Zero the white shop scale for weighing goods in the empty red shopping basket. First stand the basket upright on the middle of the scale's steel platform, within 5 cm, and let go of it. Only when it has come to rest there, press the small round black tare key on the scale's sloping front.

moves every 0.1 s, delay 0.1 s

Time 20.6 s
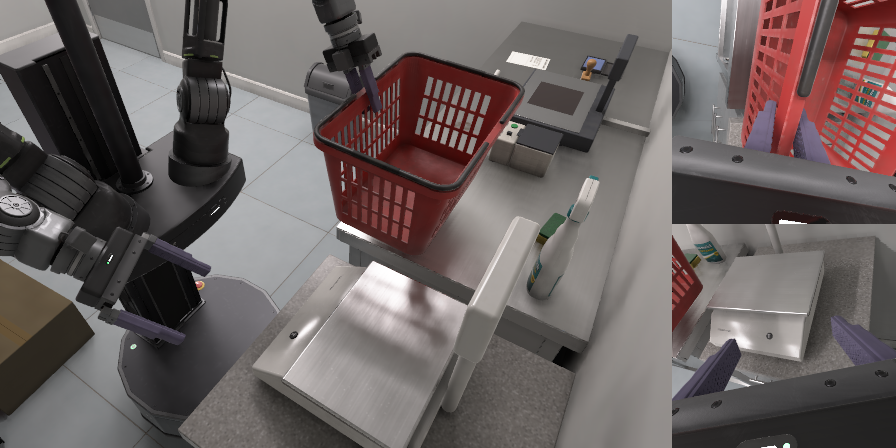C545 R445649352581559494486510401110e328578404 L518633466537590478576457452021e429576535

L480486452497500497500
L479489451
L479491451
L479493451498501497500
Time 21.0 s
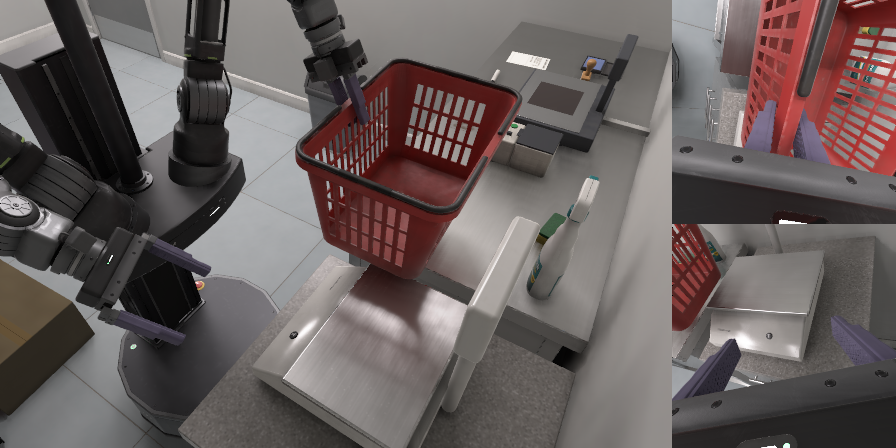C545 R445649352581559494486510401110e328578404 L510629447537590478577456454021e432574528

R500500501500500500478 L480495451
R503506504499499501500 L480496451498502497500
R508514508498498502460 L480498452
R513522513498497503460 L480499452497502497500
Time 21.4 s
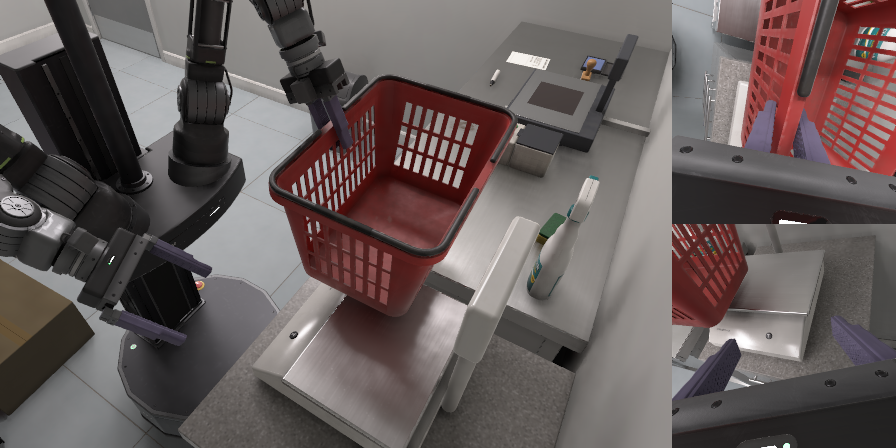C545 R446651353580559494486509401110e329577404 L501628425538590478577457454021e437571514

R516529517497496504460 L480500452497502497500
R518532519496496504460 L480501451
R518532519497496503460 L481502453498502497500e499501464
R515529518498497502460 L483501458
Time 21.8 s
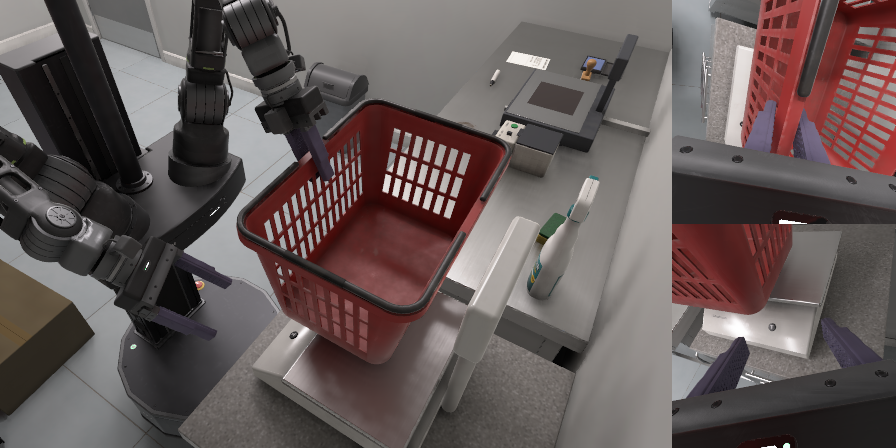C545 R453663359577564496491504400084e336576396 L493629403538590478577456453021e440571498

R512524516498498502460 L486500464
R509520514498499502460 L489500470
R507515511499499501460 L491500476
R505510508499499501460 L494500484
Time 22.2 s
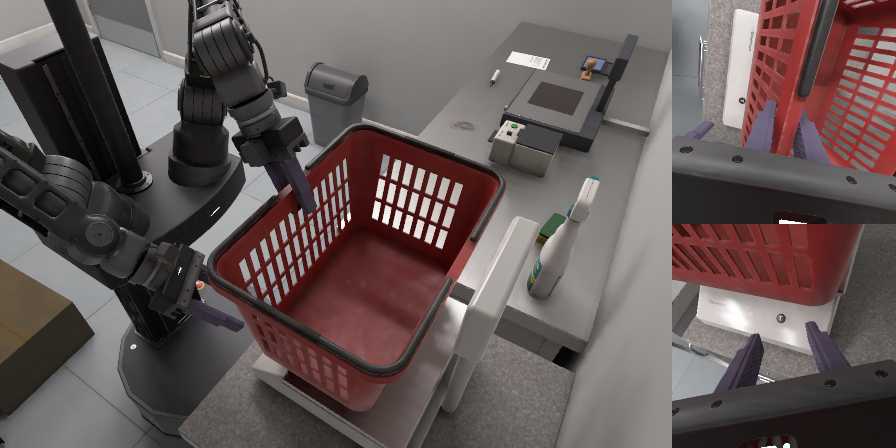C545 R459676366574567497495501400044e348575388 L486632384537590477576456452021e439573481

R502504504499500500461 L498498494
hold
hold
L500497501498500497500
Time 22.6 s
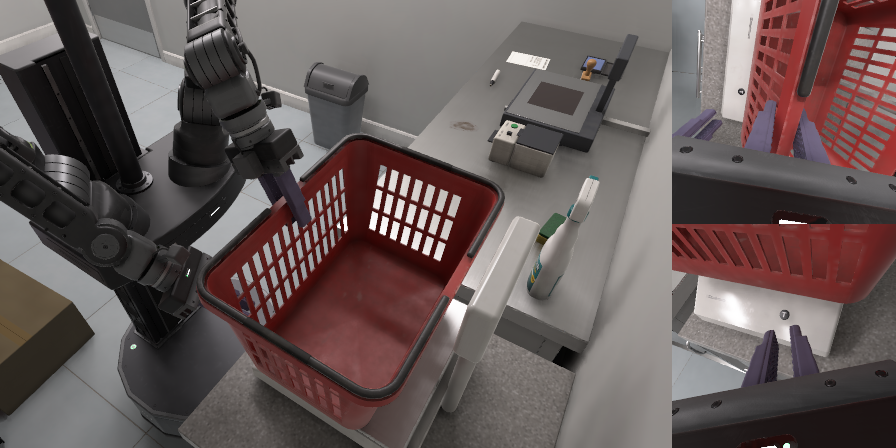C545 R460678367574567496495500400008e350575388 L485632381537590477576456452021e439574479

L500497501497501496500
hold
R499498503
L500496501498499497500
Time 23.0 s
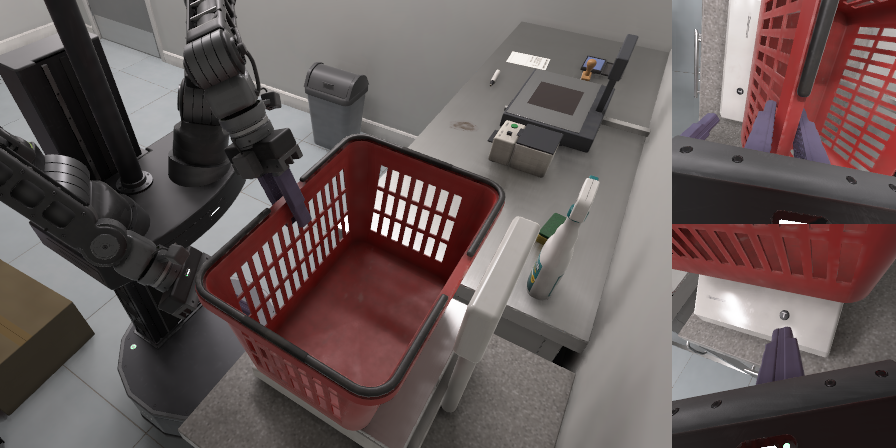C545 R460678367574567496495500400000e349575388 L485632381538589475575455452021e439573480

hold
hold
L500497501498501497500
hold
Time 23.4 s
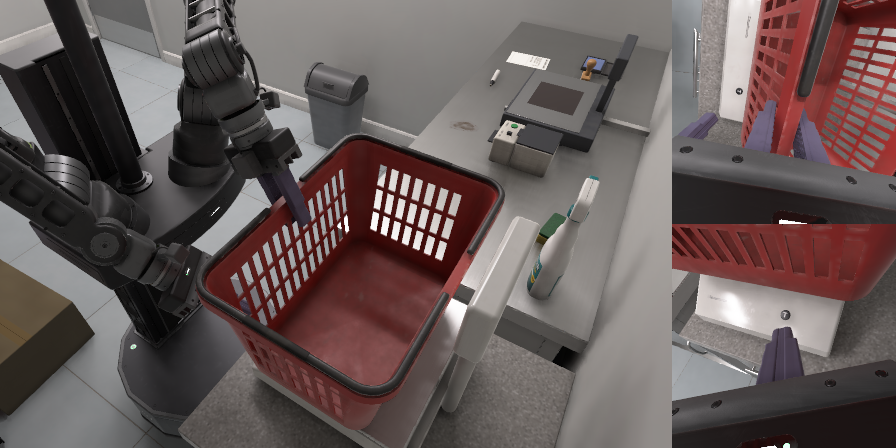C545 R460677368574567496495500400000e349575388 L484632381538589475575454452021e439573480

L503501500
L505506498498499496500
L506510497
L504509497
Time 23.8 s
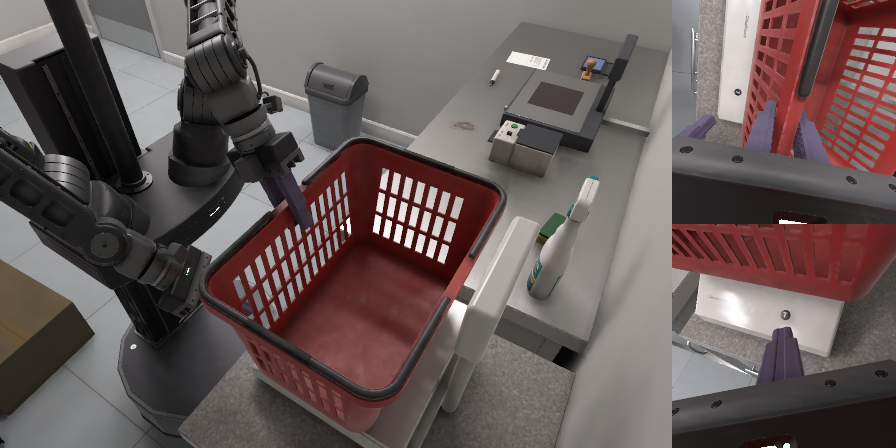C545 R460677368574567496495500400000e349575388 L486635380540588475574453453021e439574479

L502507500
L501505501
L500501501
hold
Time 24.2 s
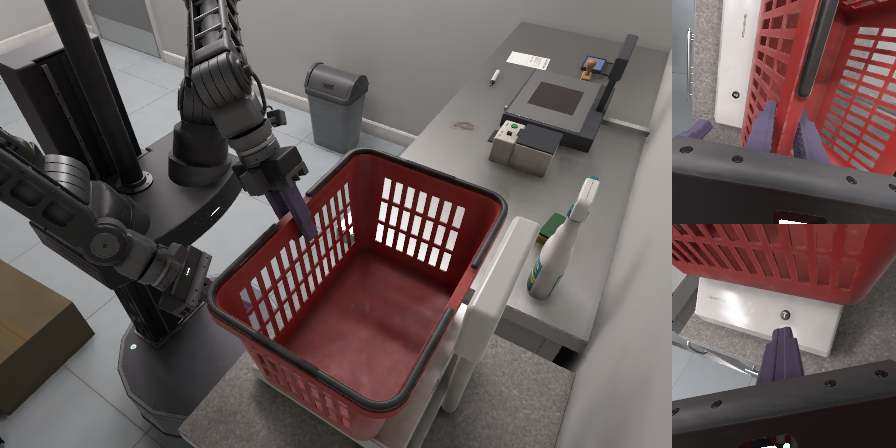C545 R460677368574567496495500400000e349575388 L487639379540588475574452453021e440574479

R500499501
hold
L500501501500500500539
hold
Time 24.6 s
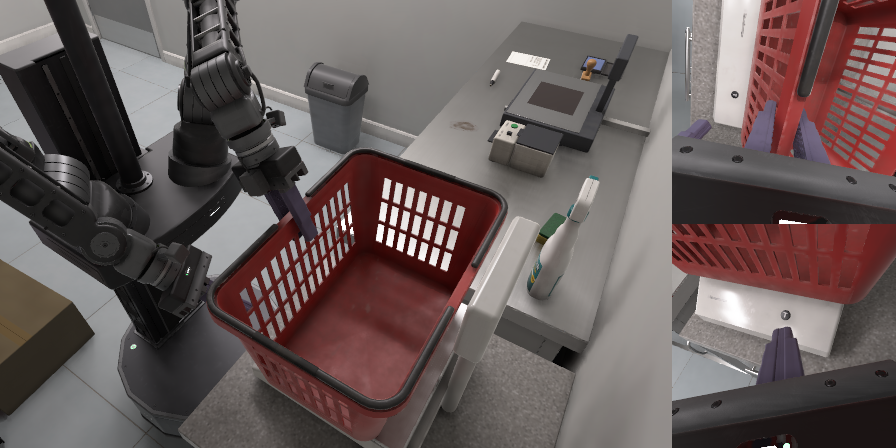C545 R460677368574567496495500400000e349575388 L487639379540588475574452453021e440574478

hold
hold
hold
hold
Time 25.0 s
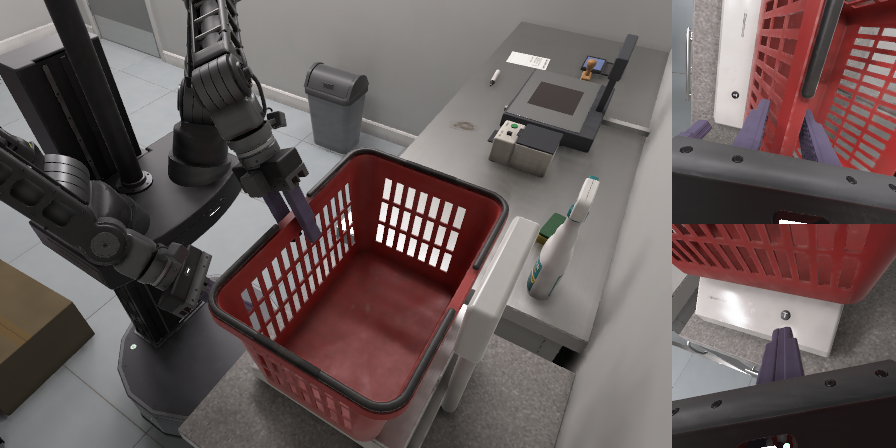C545 R460677368574567496495500400000e349575388 L487640379540588475574452453045e440574478

hold
hold
L499498502
L495491504499501501500
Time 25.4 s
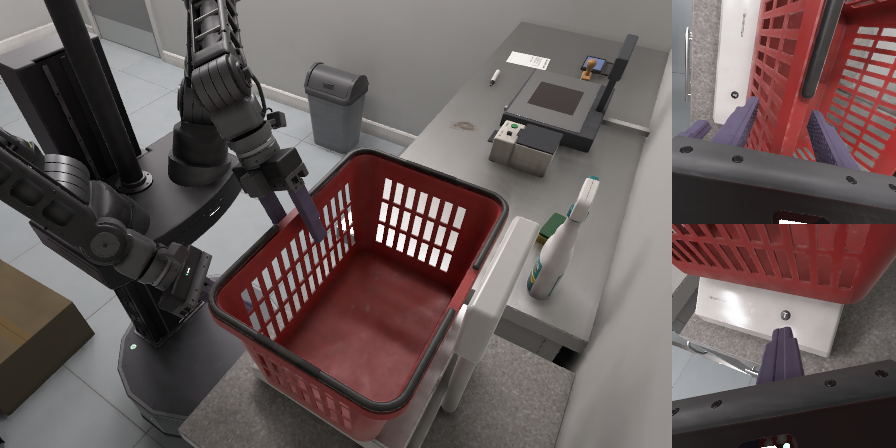C545 R460677368574567496495500400000e349575388 L487640379540588475574452453060e440574478

L491482506498502502500
L487473508496503502500
L483467510495503502500
L478469513493503499500
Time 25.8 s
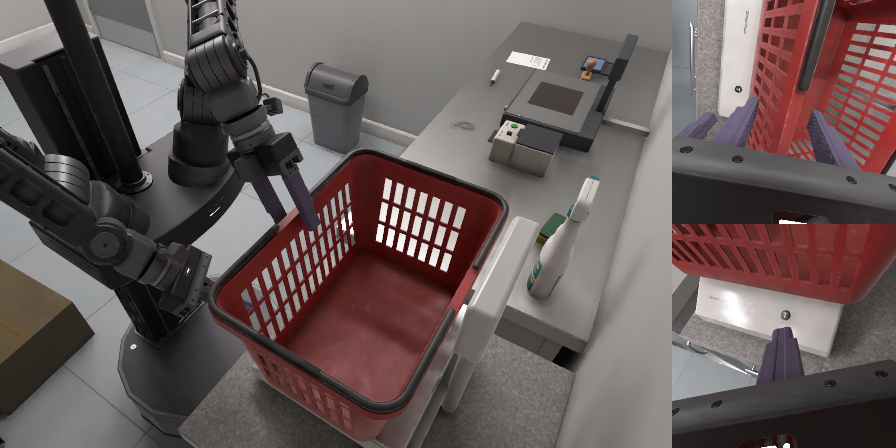C545 R460677368574567496495500400000e349575388 L483631381537588469574452453060e438572486

L475473515490503495500
L474477517489503492500
L476481516490503490500
L481487513492502492500
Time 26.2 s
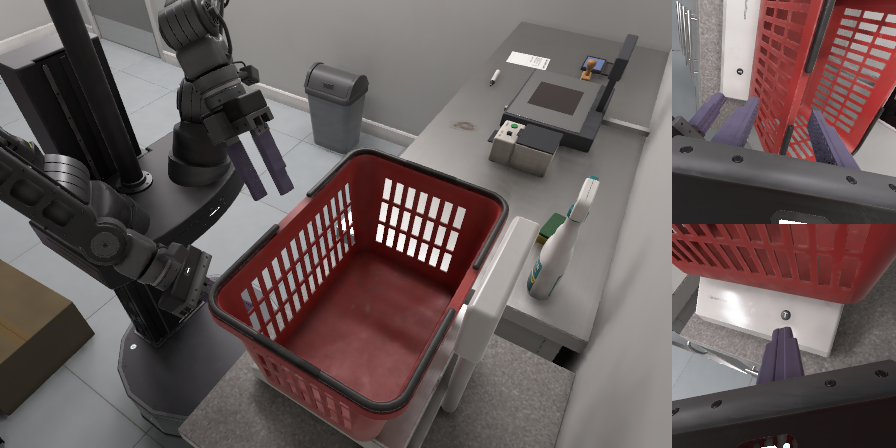C545 R460677368574567497495500400000e349575388 L473621387542580457568441456060e435569500

L487491509494501495500
L493495505
L497498502500500499500
hold
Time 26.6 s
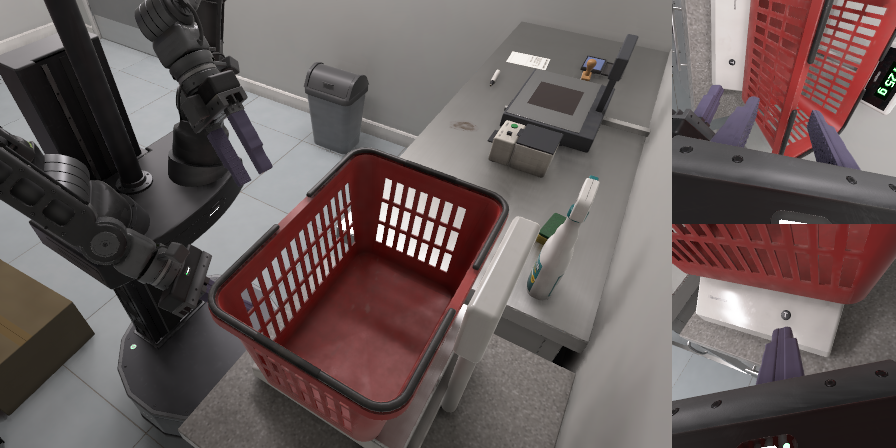C545 R460677368574567496495500400000e349575388 L467616391547572449561431461060e433570510

hold
L500500501
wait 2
L500499502
hold
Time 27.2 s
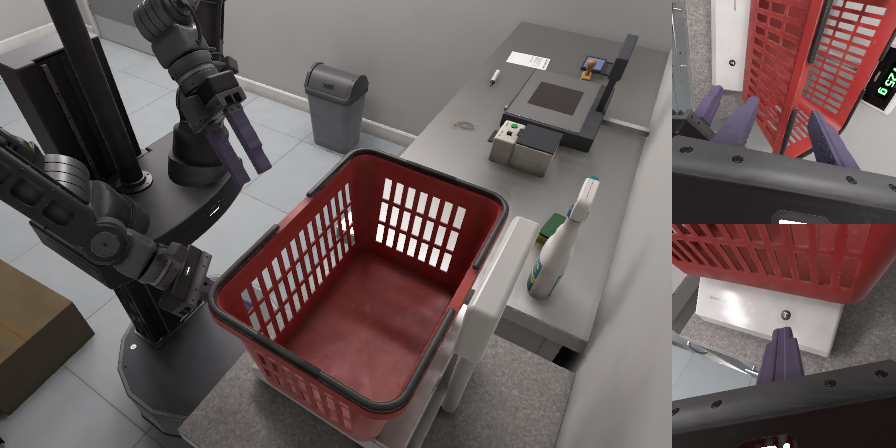C545 R460677368574567496495500400000e349575388 L467617390548572449561431461060e433570510

hold
hold
R507504502
R516509503
R524514503
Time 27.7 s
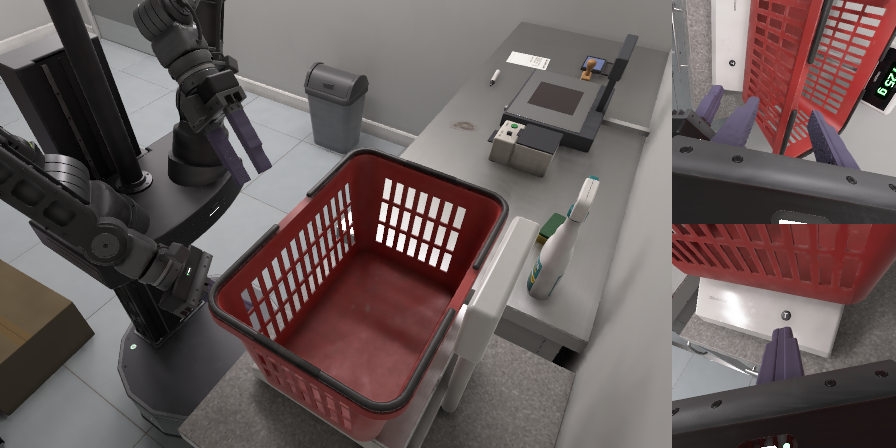C545 R462679368574567496495500400000e357573389 L467616390548572449561431461060e433570510

R528517503
R529517503
R526515503
R518512502
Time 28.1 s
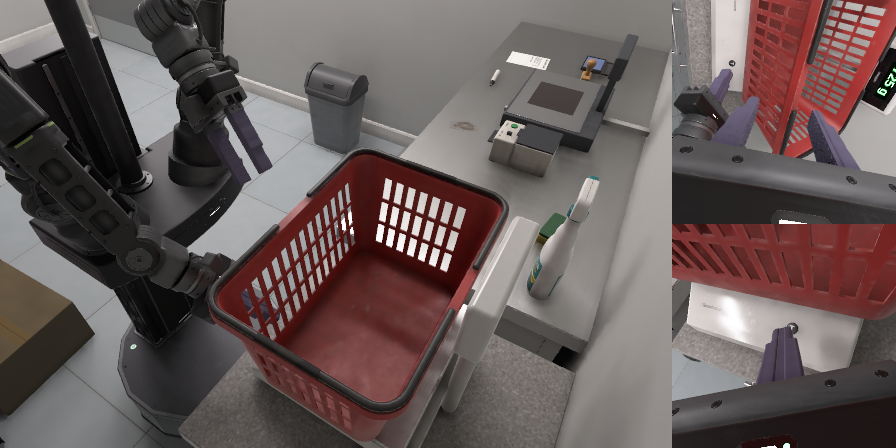C545 R473685369574567496495500400000e377572394 L468616391548572449561431461060e433570510

R511509501
R506507499
R503507499
R503507499
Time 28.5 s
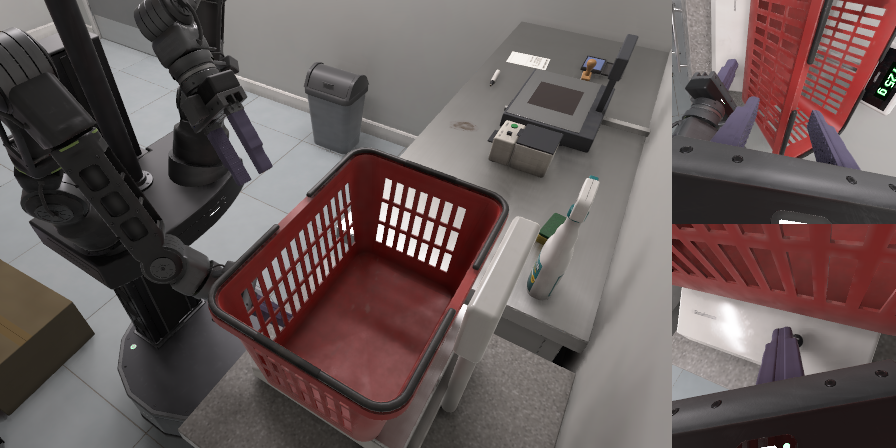C545 R479691369574567496495500400000e390575397 L468616391548572449561431461060e433570510

R503506498500499500500
R501503499
R500500500
hold
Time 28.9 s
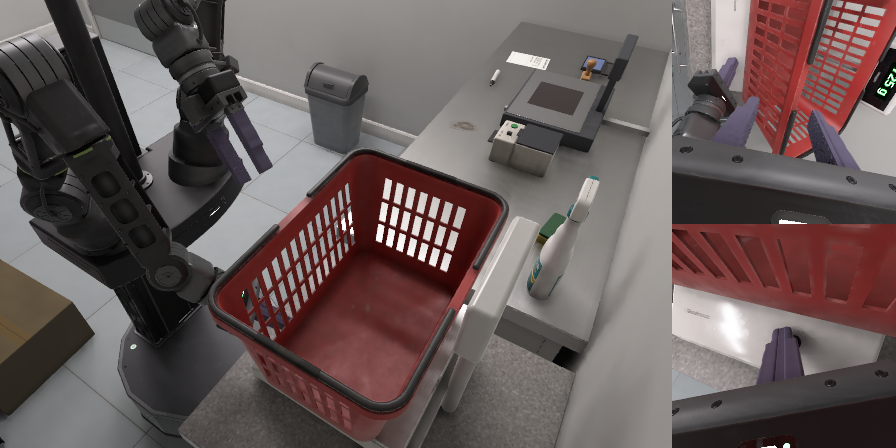C545 R481693368574567497496500400000e393576396 L468616391548572449561431461060e433570510

hold
R494491503
R488482505
R477476503
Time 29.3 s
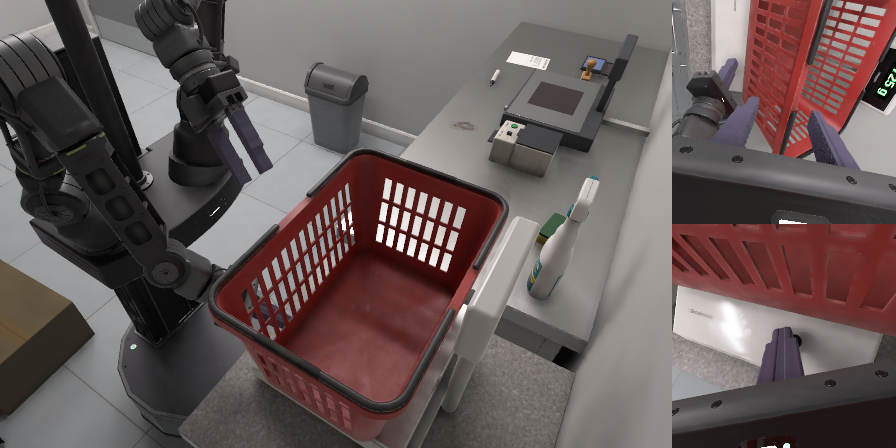C545 R478689369574567497495500400000e386574396 L468617391548572449561432461060e433570510

R468475500500500500540
R466477498
R467479498
R470482499500500500540
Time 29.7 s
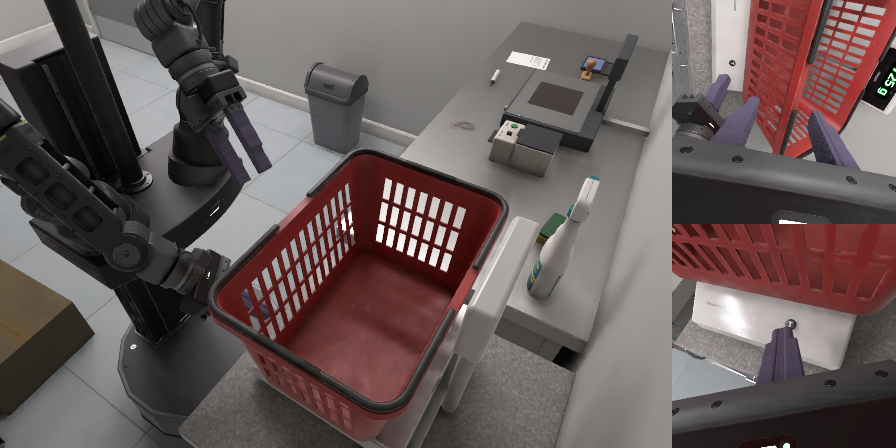C545 R464679368574567497495500400007e358573389 L467616391548572449561431461060e433570510

R476486499500500500540
R484491498500500501540
R493495499500500501535
hold
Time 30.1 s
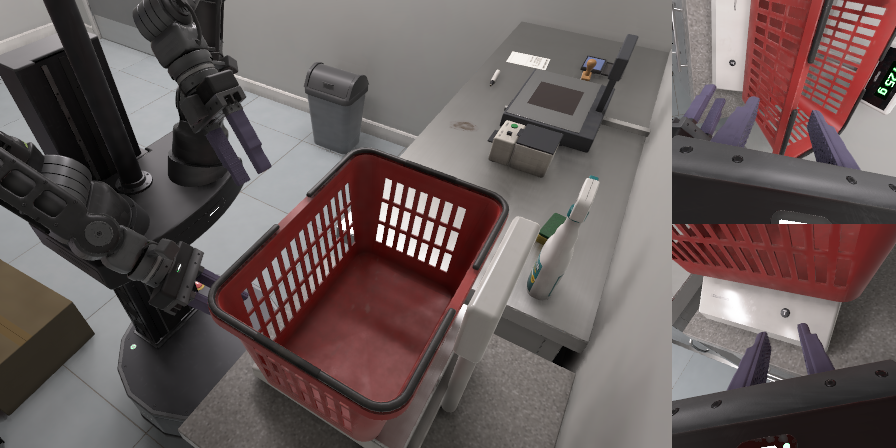C545 R457675368574567497495500400043e344576389 L467616391548572449561431461060e433570510

hold
hold
hold
hold
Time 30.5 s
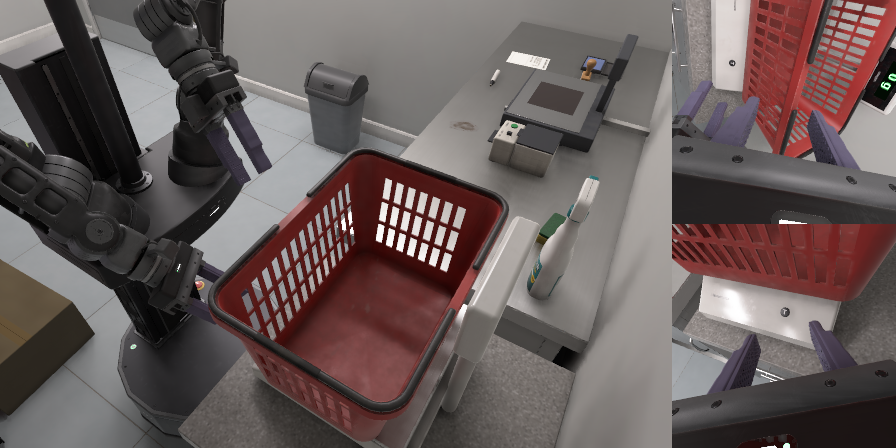C545 R457675368574567497495500400060e344576389 L467616391548572449561431460060e433570510

hold
hold
hold
hold
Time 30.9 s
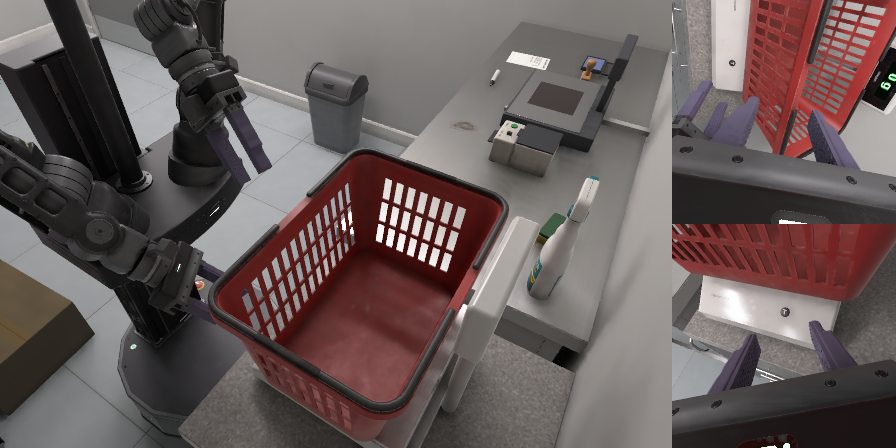C545 R457675368574567497495500400060e344576389 L467616391548572449561431461060e433570510

hold
hold
